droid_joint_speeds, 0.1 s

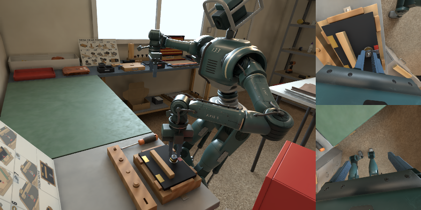R joints 91 43 -76 116 -82 103 -106, 388 -151 1054, 0 0 -100, 0 -100 0, 110. L joints 25 70 -29 110 71 -94 111, 387 391 887, 0 1 -100, -99 12 0, 20. Torso joints 408. Base. Camera 600 962 1376, -20 -88 -43, -98 19 7

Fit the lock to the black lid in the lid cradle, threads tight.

[0.00, 0.00, 0.00, 0.01, 0.00, 0.00, 0.01, 0.00, -0.20, -0.06, 0.25, 0.05, -0.06, -0.05, 2.23, 0.81, 0.000, 0.000, 0.000, 0.00]
